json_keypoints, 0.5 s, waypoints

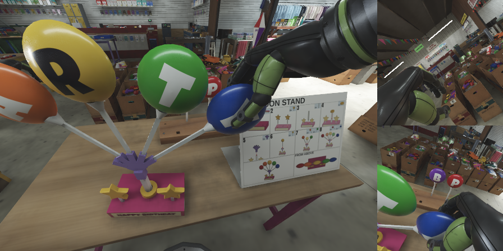R 311 -55 340, 5 35 -94, 99 9 8, 39, tips 15 14 124, 21 68 125, 4 68 125, -13 67 122, -28 90 109. L 519 583 283, 63 14 -76, -75 -16 -65, 22, tips 16 -28 125, 24 -65 126, 6 -66 125, -10 -40 66, -21 -39 60. Base. Camera 105 8 461, 78 6 -63, 8 -100 0
{"right": {"points": [304.6, -97.0, 452.4, 281.2, -57.9, 337.5, 340.0, -52.8, 342.5], "thumb": [15.4, 13.7, 124.4], "index": [21.3, 68.1, 125.4], "middle": [3.8, 67.8, 125.5], "ring": [-12.7, 67.1, 121.9], "little": [-27.9, 90.1, 108.9]}, "left": {"points": [442.8, 566.9, 374.6, 502.8, 580.0, 269.3, 534.2, 586.8, 296.5], "thumb": [15.5, -28.4, 124.5], "index": [23.6, -65.4, 125.7], "middle": [6.4, -65.7, 125.3], "ring": [-9.6, -39.9, 66.2], "little": [-21.1, -38.8, 59.9]}, "base": [0.0, 0.0, 0.000]}

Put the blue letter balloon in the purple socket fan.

{"right": {"points": [303.3, -91.4, 448.1, 287.6, -51.6, 333.9, 331.0, -47.9, 337.6], "thumb": [14.6, 25.0, 123.4], "index": [21.2, 64.0, 124.4], "middle": [3.9, 64.7, 124.5], "ring": [-12.3, 64.8, 121.8], "little": [-27.8, 90.2, 109.0]}, "left": {"points": [443.1, 567.0, 374.6, 502.8, 580.1, 269.2, 534.4, 587.0, 296.4], "thumb": [15.5, -28.0, 124.5], "index": [23.6, -65.3, 125.7], "middle": [6.4, -65.8, 125.3], "ring": [-9.7, -40.0, 65.9], "little": [-20.9, -38.7, 59.9]}, "base": [-0.1, 0.0, 0.000]}
